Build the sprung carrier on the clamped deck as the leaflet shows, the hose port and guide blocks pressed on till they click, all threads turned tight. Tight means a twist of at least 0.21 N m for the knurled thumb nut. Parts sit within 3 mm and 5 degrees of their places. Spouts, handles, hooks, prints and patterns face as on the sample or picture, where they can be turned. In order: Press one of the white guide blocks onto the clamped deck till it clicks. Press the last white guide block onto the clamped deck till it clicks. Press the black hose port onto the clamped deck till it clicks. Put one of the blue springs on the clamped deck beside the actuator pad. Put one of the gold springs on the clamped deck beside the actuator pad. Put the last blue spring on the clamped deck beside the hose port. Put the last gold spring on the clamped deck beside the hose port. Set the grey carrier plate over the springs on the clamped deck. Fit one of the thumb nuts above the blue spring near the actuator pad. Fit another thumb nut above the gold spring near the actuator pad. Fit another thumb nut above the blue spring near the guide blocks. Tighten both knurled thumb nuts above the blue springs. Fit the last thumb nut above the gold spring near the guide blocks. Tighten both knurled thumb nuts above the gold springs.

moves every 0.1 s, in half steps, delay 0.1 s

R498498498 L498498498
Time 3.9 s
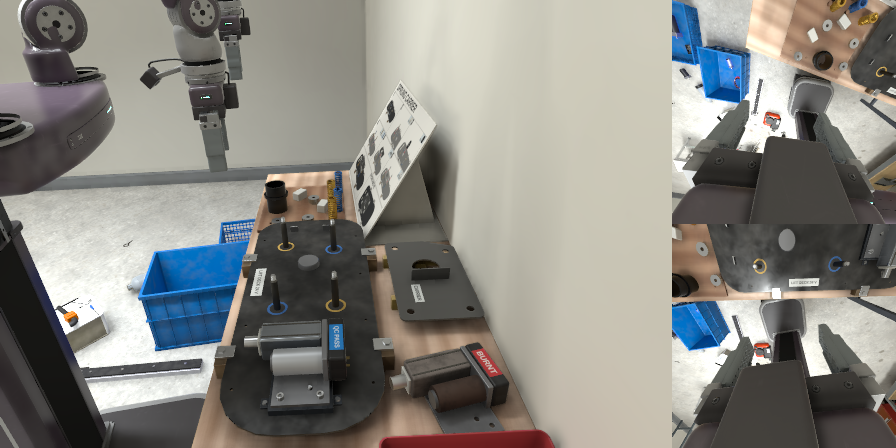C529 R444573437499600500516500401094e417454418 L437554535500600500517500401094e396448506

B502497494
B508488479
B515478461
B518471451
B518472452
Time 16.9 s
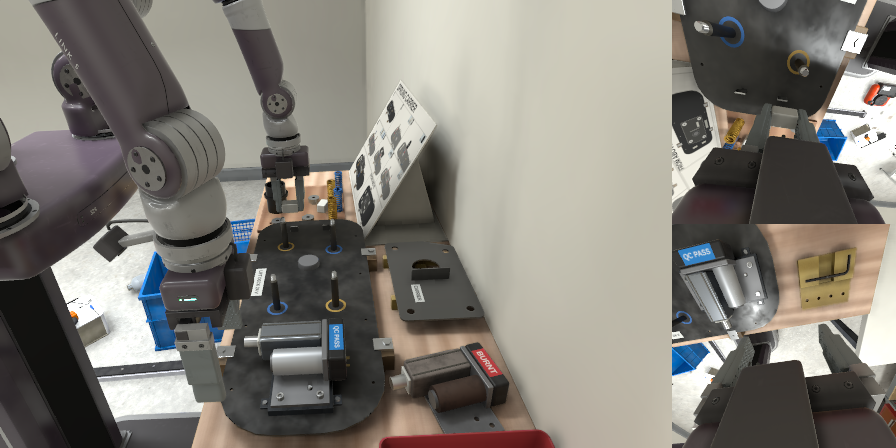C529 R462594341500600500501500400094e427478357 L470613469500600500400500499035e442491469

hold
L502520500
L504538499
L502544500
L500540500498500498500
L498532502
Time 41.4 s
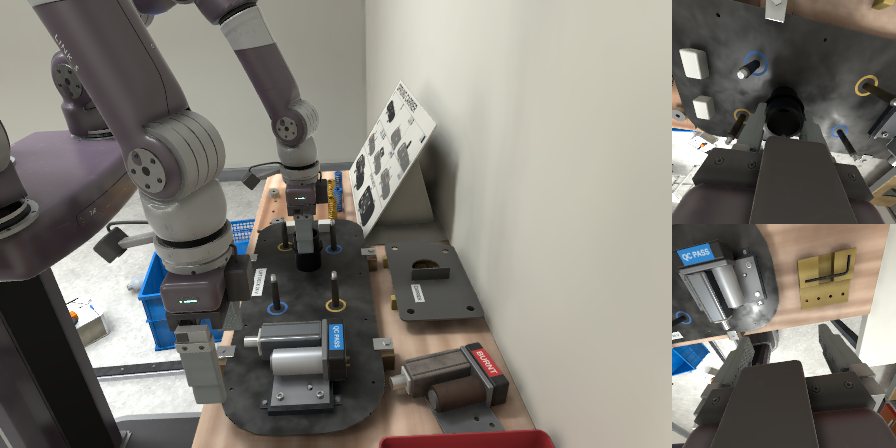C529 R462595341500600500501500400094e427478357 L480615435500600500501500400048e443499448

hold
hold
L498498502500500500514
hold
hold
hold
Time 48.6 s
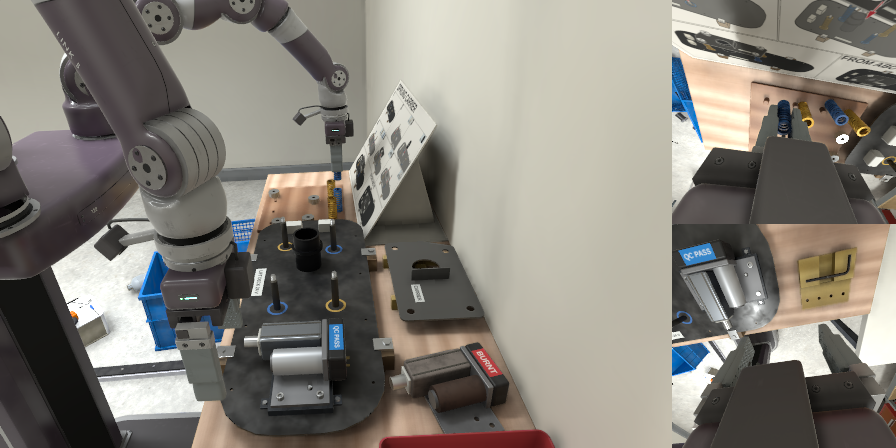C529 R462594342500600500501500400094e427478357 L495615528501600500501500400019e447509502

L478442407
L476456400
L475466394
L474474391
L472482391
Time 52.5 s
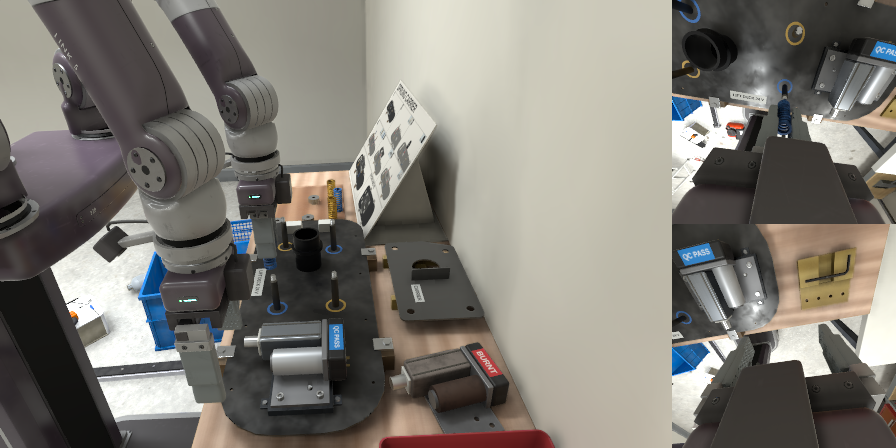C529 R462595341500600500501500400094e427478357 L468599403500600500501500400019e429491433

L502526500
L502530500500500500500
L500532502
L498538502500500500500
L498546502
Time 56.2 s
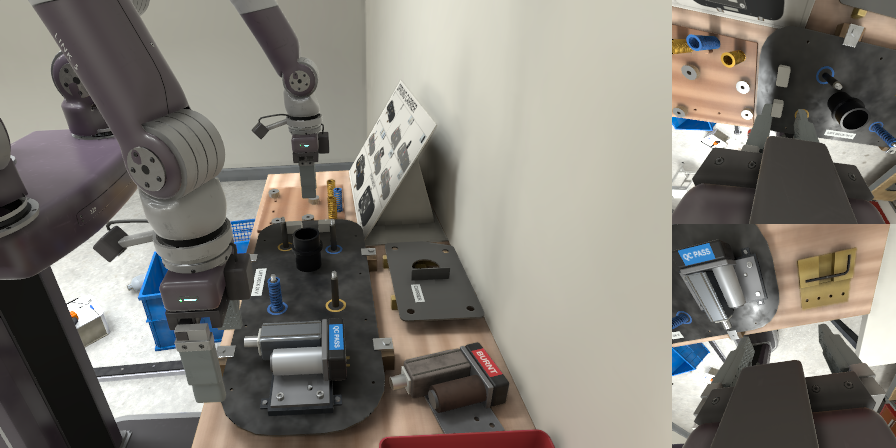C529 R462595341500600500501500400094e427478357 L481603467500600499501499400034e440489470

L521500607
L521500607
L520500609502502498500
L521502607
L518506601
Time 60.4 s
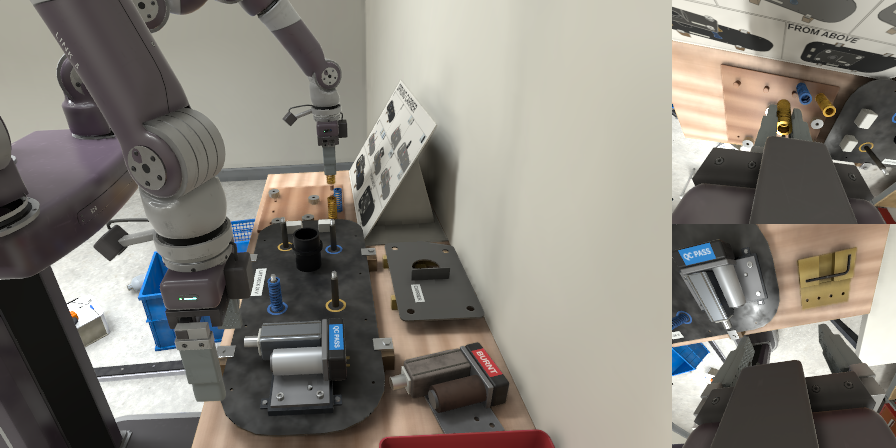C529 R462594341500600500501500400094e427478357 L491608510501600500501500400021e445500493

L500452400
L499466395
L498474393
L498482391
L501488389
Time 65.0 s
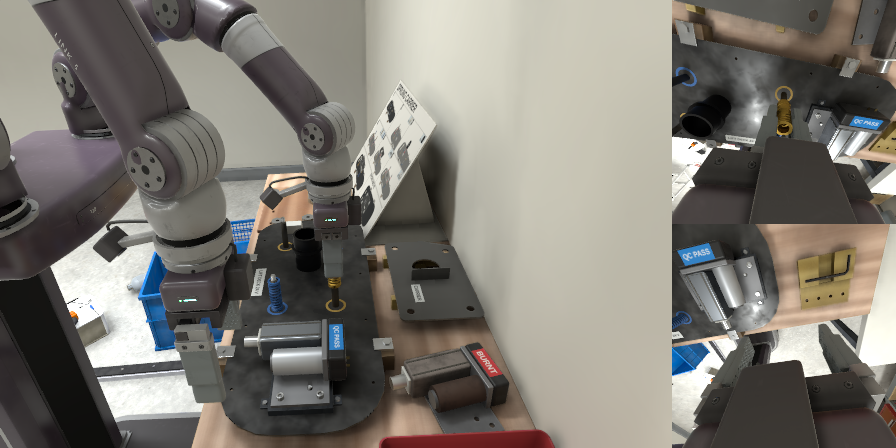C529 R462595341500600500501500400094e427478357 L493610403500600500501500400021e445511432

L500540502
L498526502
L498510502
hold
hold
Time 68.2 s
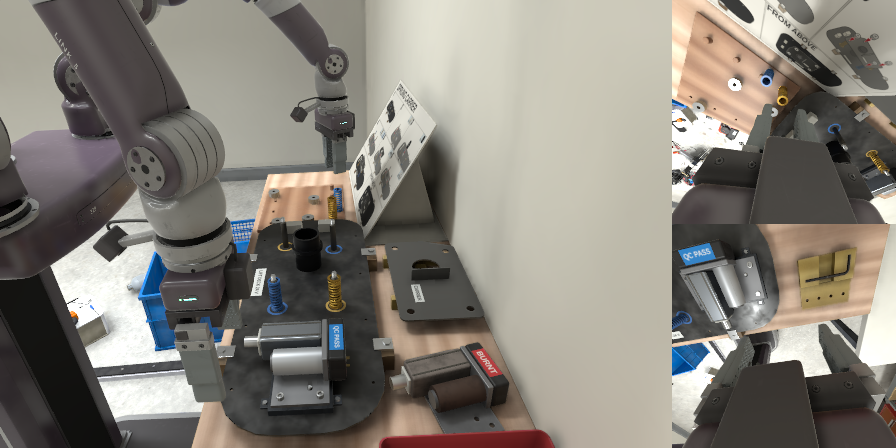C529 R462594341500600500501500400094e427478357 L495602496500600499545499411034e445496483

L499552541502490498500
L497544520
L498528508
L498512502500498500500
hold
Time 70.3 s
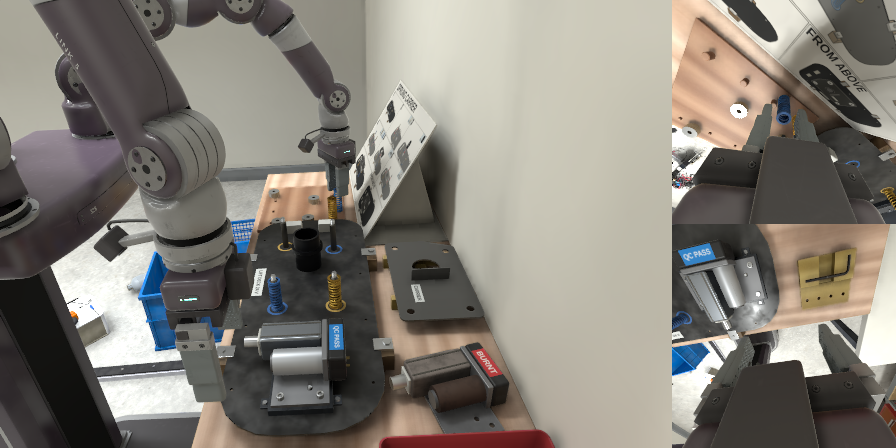C529 R462595341500600500501500400094e427478357 L495621504500600500551500414034e452511491

L498516500
L498504500
hold
hold
L498498502500500500466
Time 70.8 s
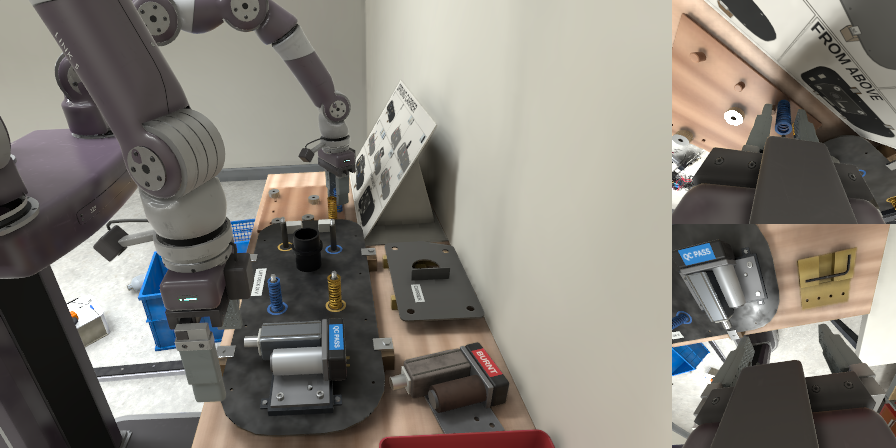C529 R462594341500600500501500400094e427478357 L495626504500600500551500414034e453514491

hold
hold
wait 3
L498480500
L498458498
L498432491
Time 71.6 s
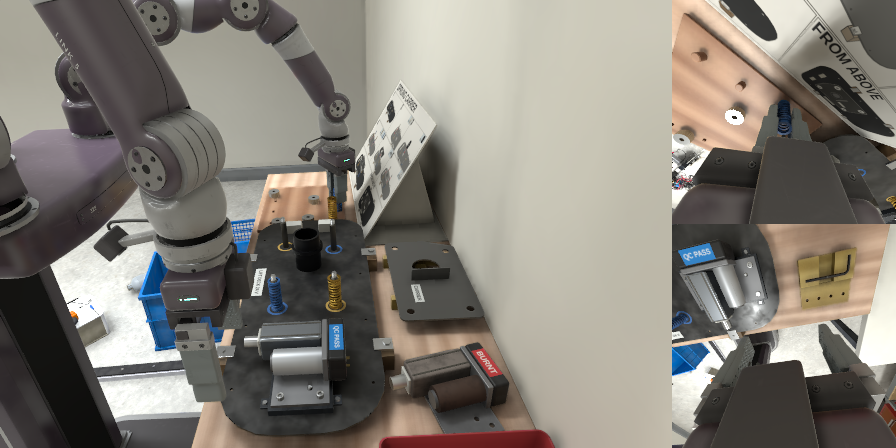C529 R462594341500600500501500400094e427478357 L495626504500600500551500414019e452513491

L498416483
L497410469
L497412452
L495426433
L493442416
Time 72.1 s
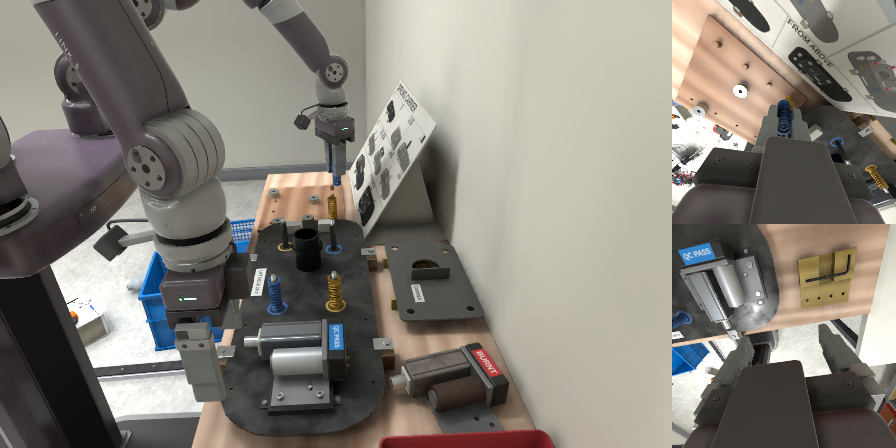C529 R462594341500600500501500400094e427478357 L495606499501600501551500414019e446497485

L493464404
L493480398
L493492398
L493498398
L494502402
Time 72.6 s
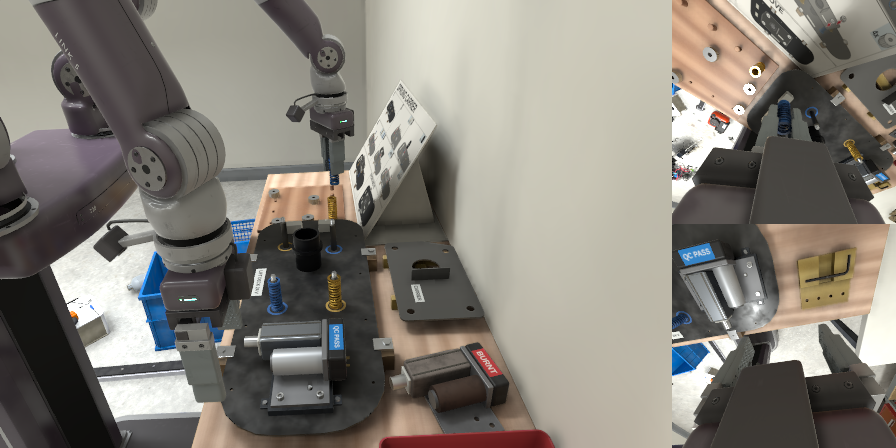C529 R462595341500600500501500400094e427478357 L494595472500600501551501414019e442489471

L494504410
L494508427
L495510443
L495512466
L497512487498500500500
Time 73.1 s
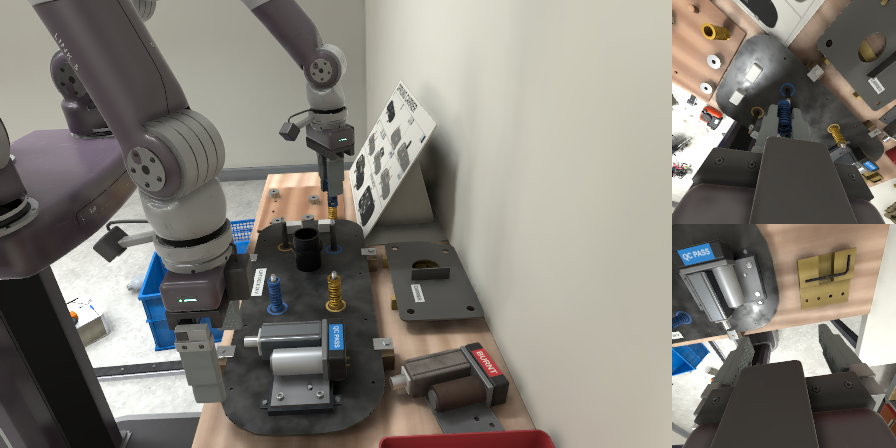C529 R462595341500600500501500400094e427478357 L493596450500600501551501414019e443491459

L498508498
hold
hold
hold
hold
hold
L498498502
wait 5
L497498503
hold
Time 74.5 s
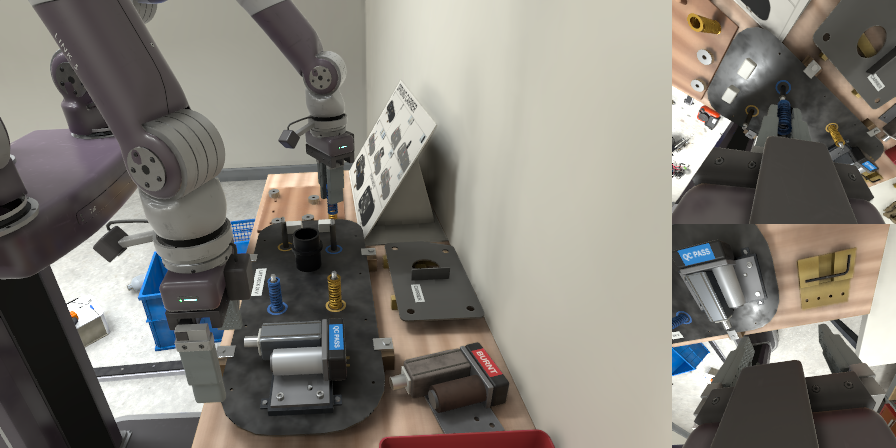C529 R462595341500600500501500400094e427478357 L493598448500600500551500414019e443492458

hold
hold
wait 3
L498512502
L496526501
L496532501
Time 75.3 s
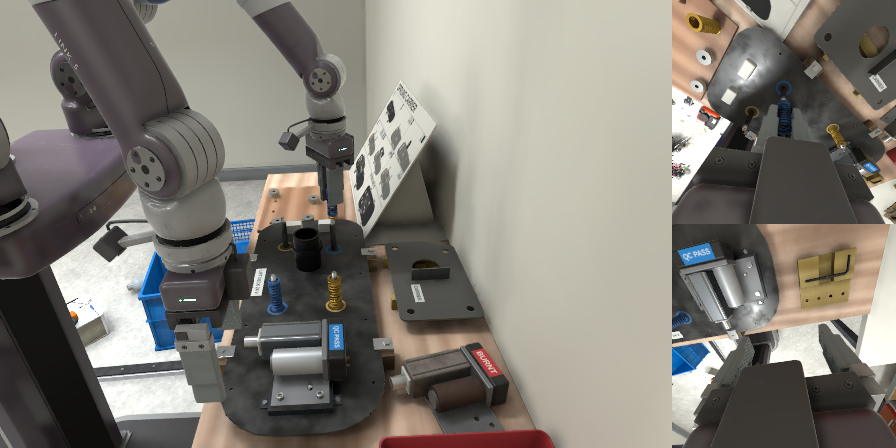C529 R462595341500600500501500400094e427478357 L493600448500600500551500414019e444493458

L498532502
L498538502
L498548502
L498552502
L498550502
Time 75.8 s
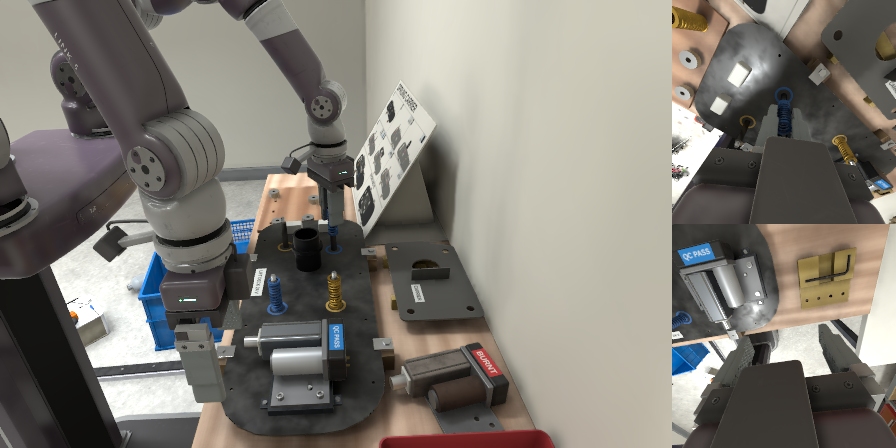C529 R462595341500600500501500400094e427478357 L492612448500600500551500414019e448500457

L498538502
L498526502
L498512502
hold
hold
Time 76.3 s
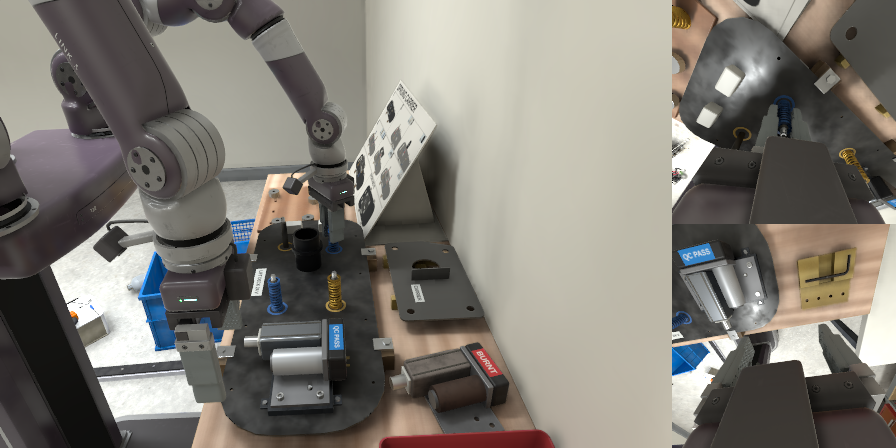C529 R462595341500600500501500400094e427478357 L492620448500600500551500414019e451507456

L500498502500500502515
hold
hold
hold
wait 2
L498480500
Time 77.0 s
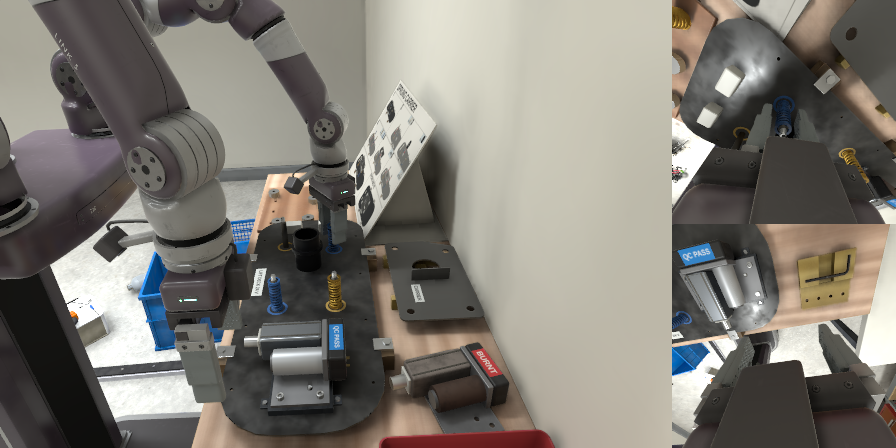C529 R462595341500600500501500400094e427478357 L492620448499600500551500414034e451507457

L498460502
L497438503500502498500
L497426514500506500500
L498448547500516500500
L497478584500528500500
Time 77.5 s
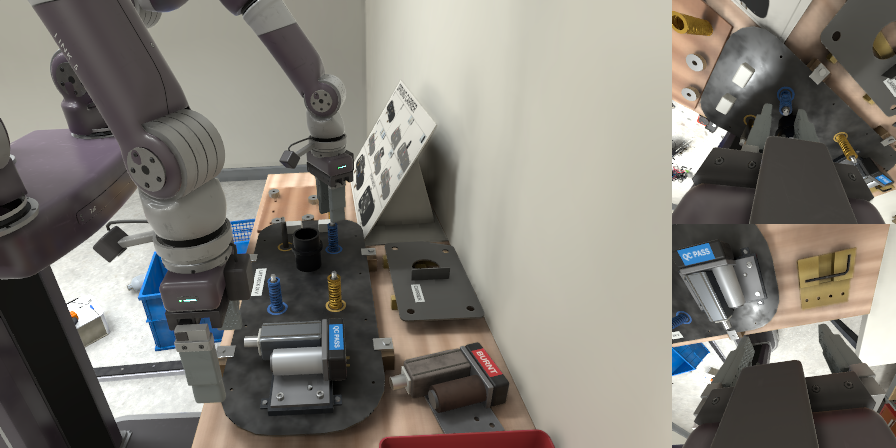C529 R462595341500600500501500400094e427478357 L492606451500600500547500412034e447498458

L495494601500534500500
L495498603500534500500
L495500601500534500500
L495500601500534500500
L495502595502532500500
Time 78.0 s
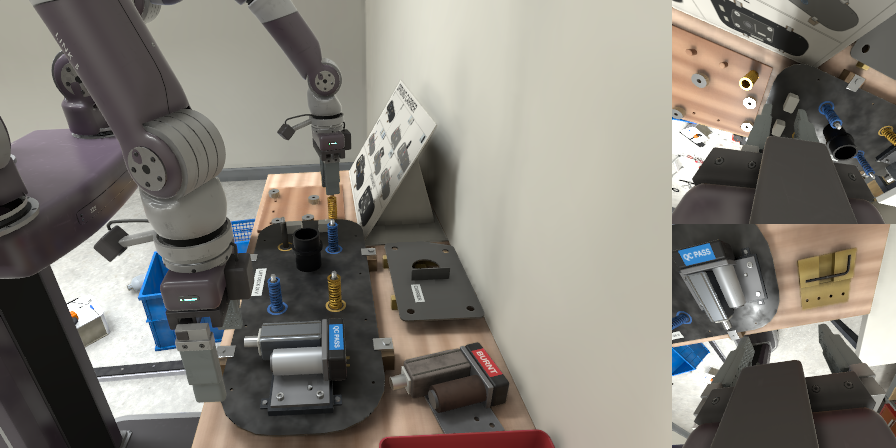C529 R462595341500600500501500400094e427478357 L492605477500600499518499402034e446495473

L495508583502528498500
L496524552502518498500
L497538522502508500500
L499534506
L500522502
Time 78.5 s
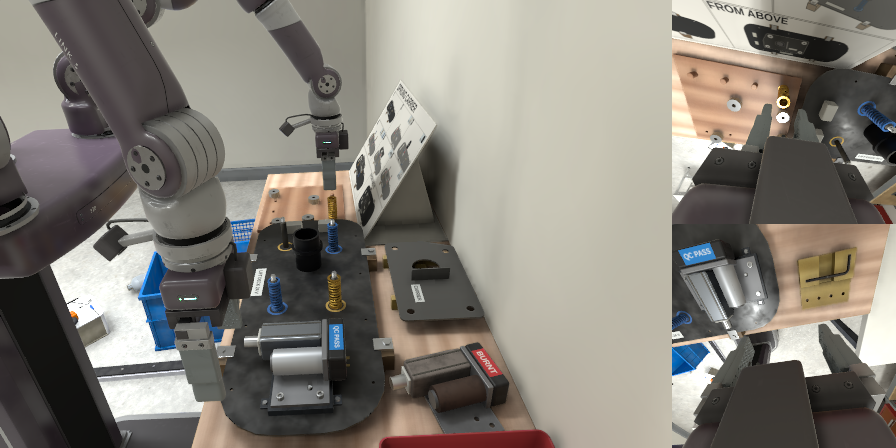C529 R462594341500600500501500400094e427478357 L491610492500600499501499400034e447499483

hold
hold
hold
hold
hold
L500518500
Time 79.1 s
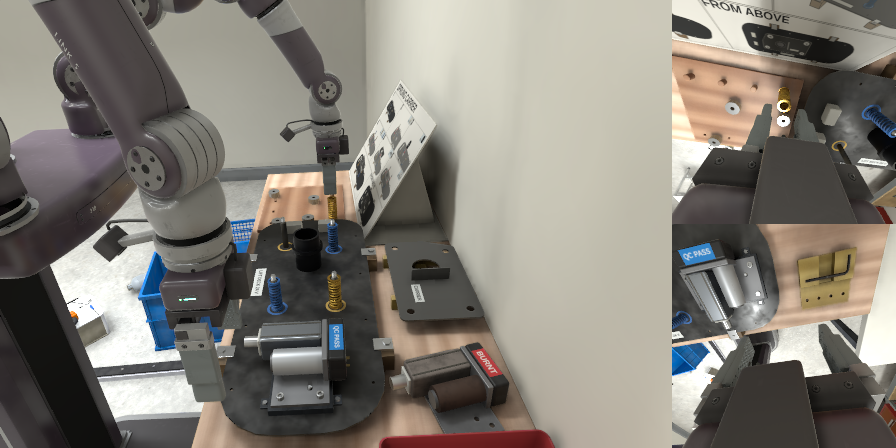C529 R462594341500600500501500400094e427478357 L491613492500600500501500400034e448501483

L502536500
L502542500
L500536502
L498534502
L498530500
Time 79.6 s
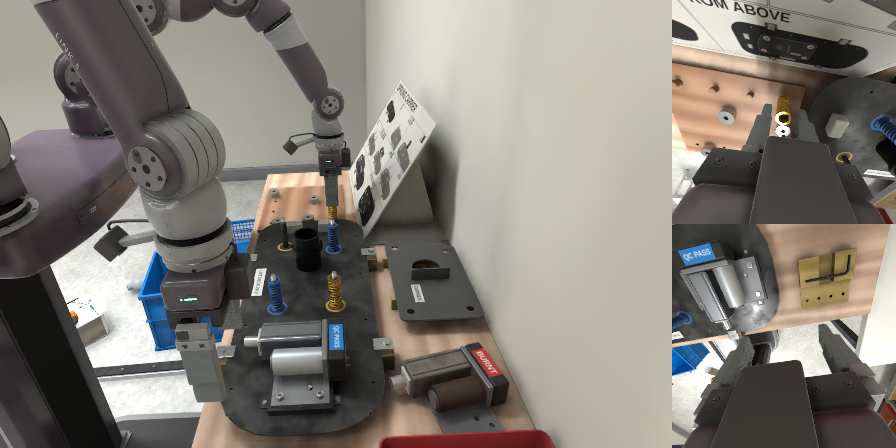C529 R462595341500600500501500400094e427478357 L492621492500600500501500400034e451508484

L498516500
L498504500
hold
hold
L500498502500502500466
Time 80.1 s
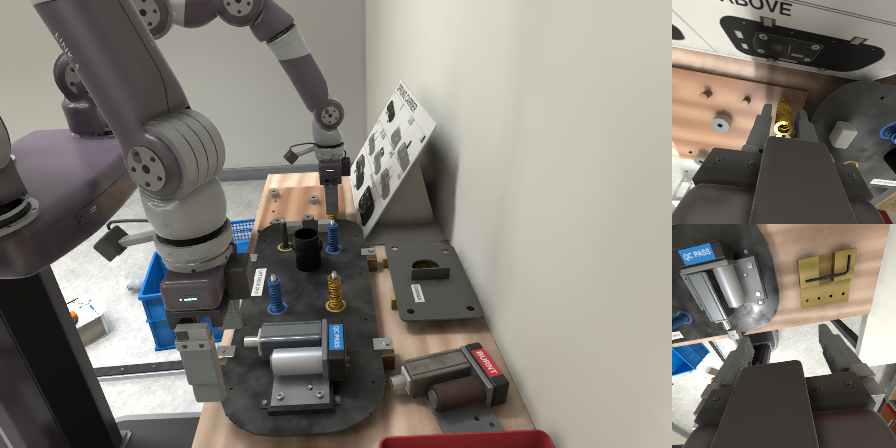C529 R462594341500600500501500400094e427478357 L492626492500600500501500400034e452511484

hold
L498498500
hold
hold
hold
L498478502
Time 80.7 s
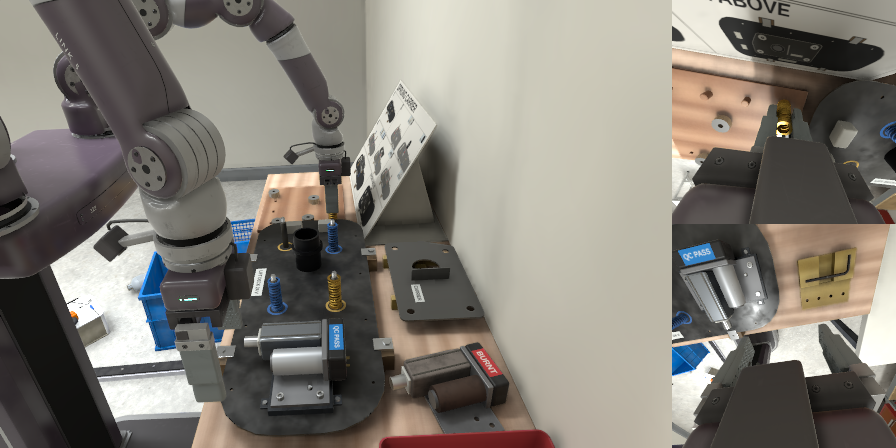C529 R462594341500600500501500400094e427478357 L492626492500600500500500400021e452511484

L498456500
L495432495
L489414487
L481406475
L472408461
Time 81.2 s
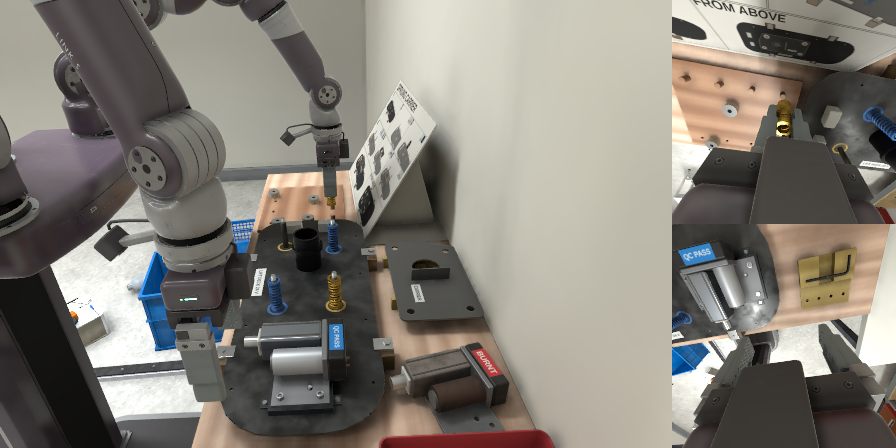C529 R462594341500600500501500400094e427478357 L491613491501600500500500400021e448500482

L462424442
L451446427
L445470418498500502500
L442488413
L444498415
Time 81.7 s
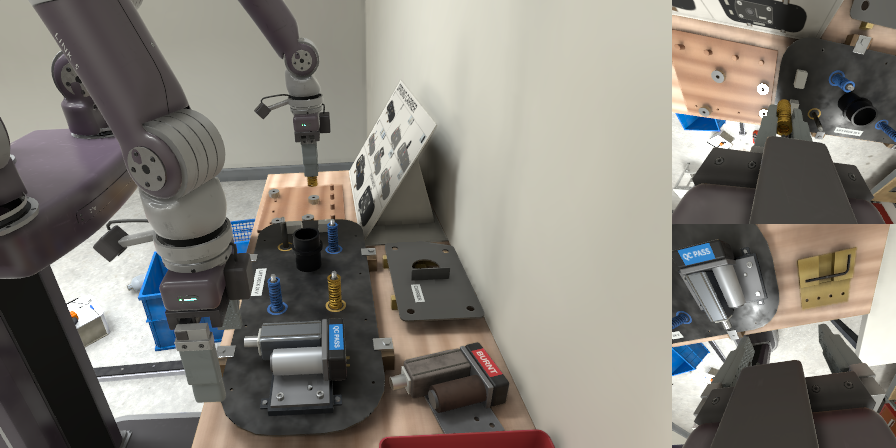C529 R462595341500600500501500400094e427478357 L481595474501600500500500400021e436484472

L447502420
L456506434
L466510451
L478512470
L489512487
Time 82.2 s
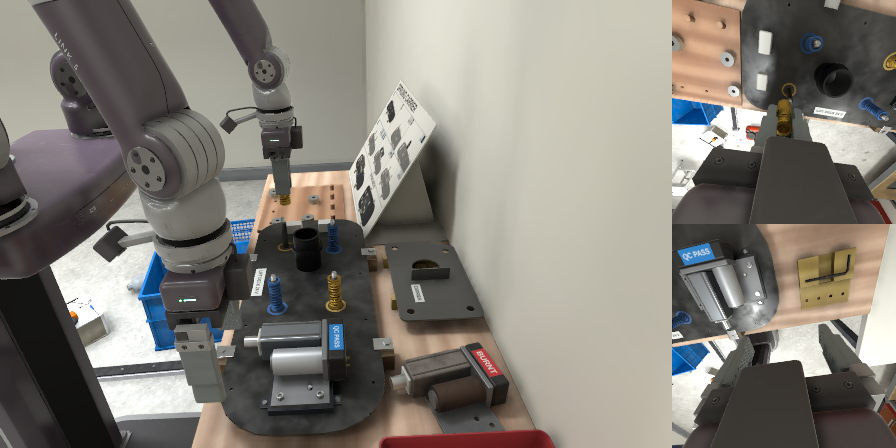C529 R462595341500600500501500400094e427478357 L469597455500600500500500400021e430481462

L495508497
L498502500500500500500
hold
hold
hold
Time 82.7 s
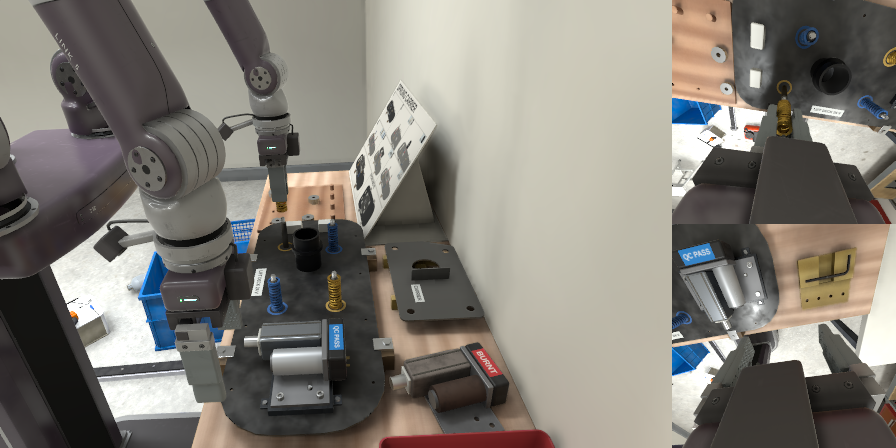C529 R462595341500600500501500400094e427478357 L468599453500600499500499400021e431482461

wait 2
L498514502
L496528499
L498530500
L498530500
L498538502502500500500
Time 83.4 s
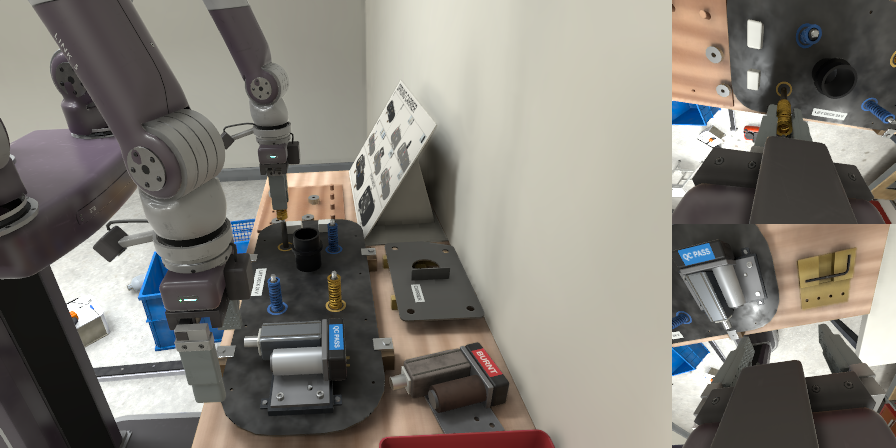C529 R462595341500600500501500400094e427478357 L467603453500600500500500400021e434485460

L498546502
L498552502
L498550502
L500538502
L498524502
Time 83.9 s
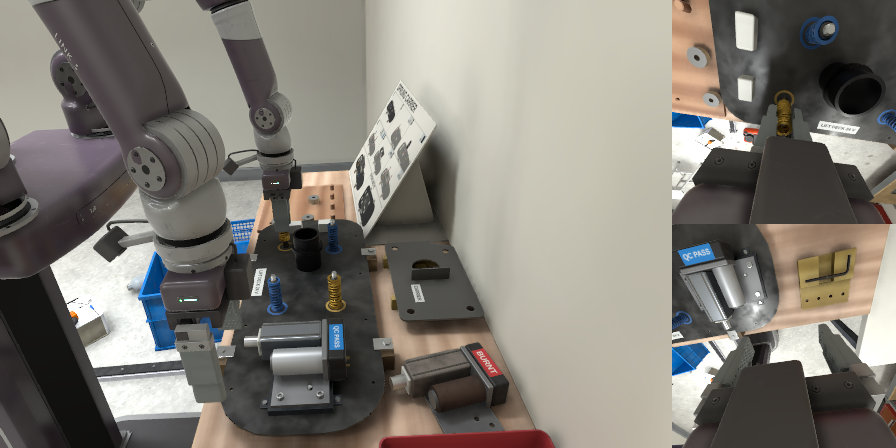C529 R462595341500600500501500400094e427478357 L467617453499600501500501400021e441495458

L498512502
hold
hold
hold
L498498502500500500513
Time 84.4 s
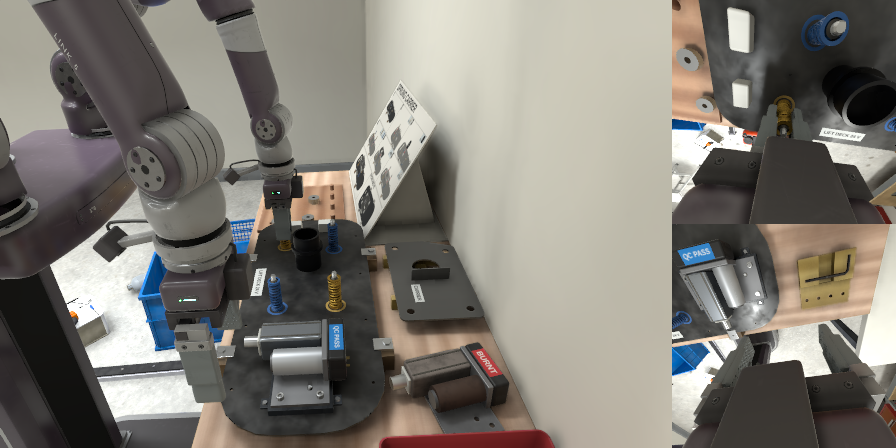C529 R462595341500600500501500400094e427478357 L467620453500600500500500400021e442497458

hold
hold
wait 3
R509498516500500500460 L498480500
R519498535500500500460 L498456500
R532498559500500500460 L500430502
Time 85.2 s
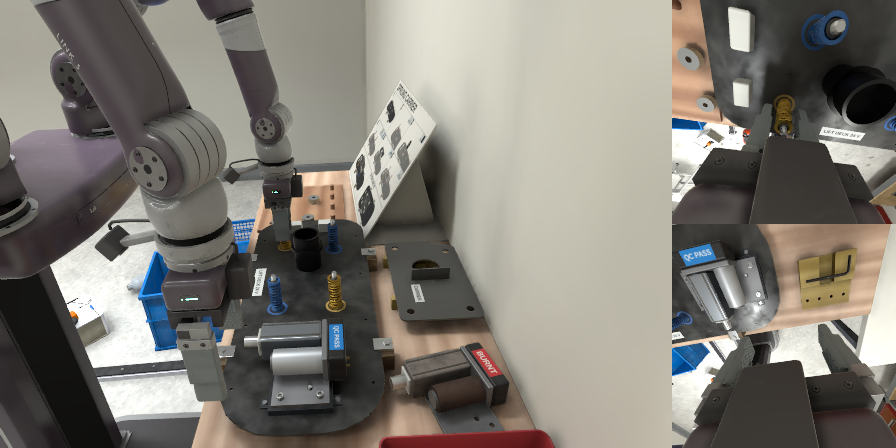C529 R463595342500600500501500400080e427478357 L467619453500600500500500400034e442496458

R542498577500500500466 L500416510
R548498587 L502428544
R550498594 L504452581
R552498594 L505476602
R552498594 L506490608500498500500
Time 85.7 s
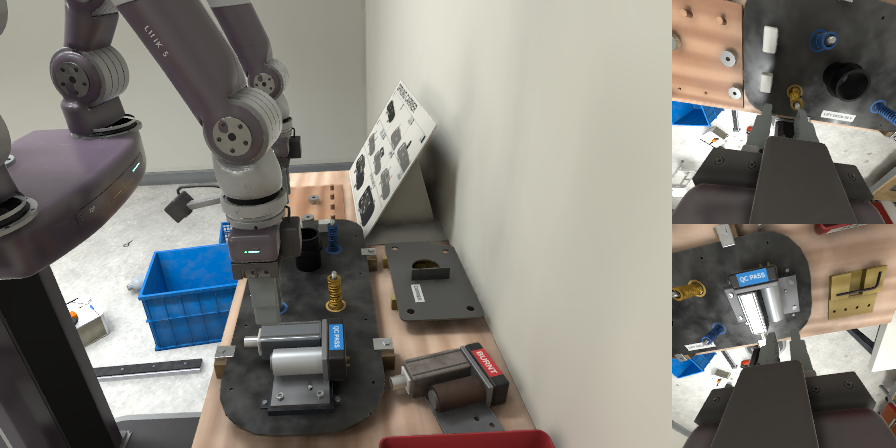C529 R474595362499600499501499400020e434480369 L468601462500600500500500400034e433483465

R551498592 L506498608
R551498592 L506500608500500500500
R551500592 L507500610
R551502592500502498500 L508500609
R551508592 L507500604
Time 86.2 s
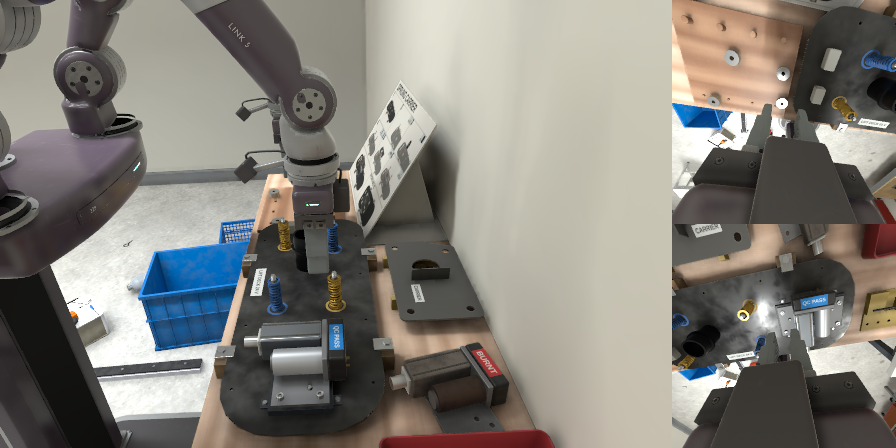C529 R489595387499600499501499400020e441486382 L470600491500600499500499400034e433484482

R551512590 L505502595
R550522587 L504506581
R549530583 L503510560
R543544573 L502512535
R534554559 L500512516
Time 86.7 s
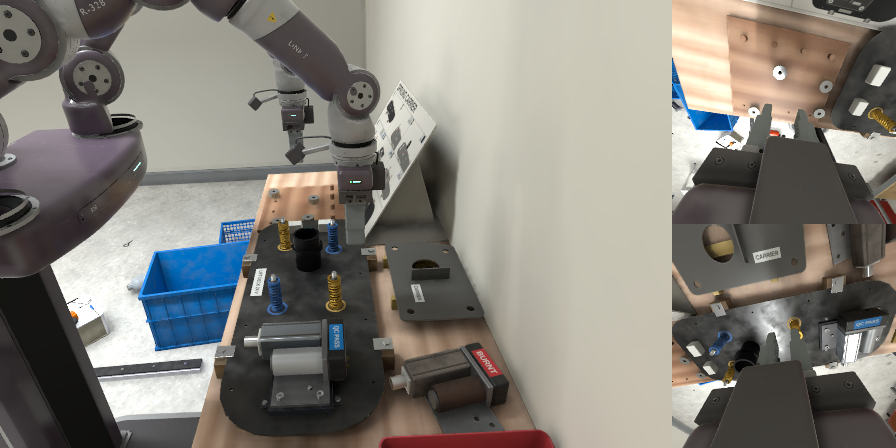C529 R502600411499600499500499400020e449500396 L472602514500600499500499400034e434488496

R522554538503500497500 L497508503
R510550519
R505538507
R500524500
hold
